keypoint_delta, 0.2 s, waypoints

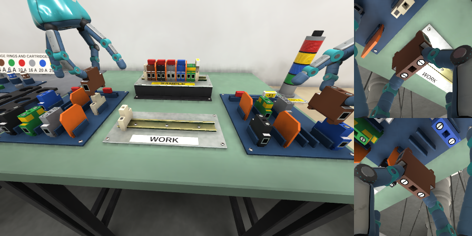R 271 90 199, -24 97 2, -7 1 -100, 33, tips 0 -22 122, 76 0 122, 0 24 123, -76 0 122. L -191 79 289, 14 99 -2, 7 1 100, 33, tips 0 22 121, 75 0 122, 0 -24 122, -76 0 121. Base. Head 7 36. Camera 205, 0 59 81, 100 0 0

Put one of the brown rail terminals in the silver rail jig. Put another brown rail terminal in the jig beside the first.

R500499500499501485501501514t500526484i500500500m500462474r500500500 L549505484500500485502500514t500468478i500500500m500543463r500500500 B500500500
